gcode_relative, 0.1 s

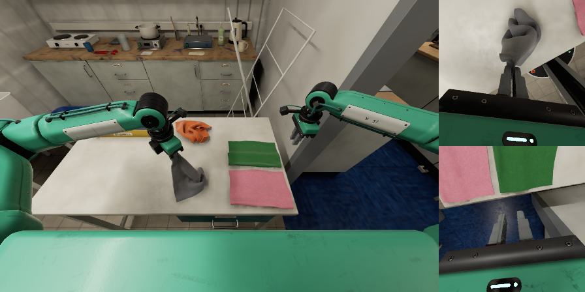R 535 -319 1045, 1 -1 -100, 100 0 1, 20. L 425 166 1074, 0 0 -100, -69 -72 0, 4. Base. Head 0 52. Camera 131 -1 1516, 62 0 -79, 0 -100 0

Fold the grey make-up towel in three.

T2 G91 G1 X5.4 Y0.5 Z15.0 A0.0 B0.0 C0.0 S0.0
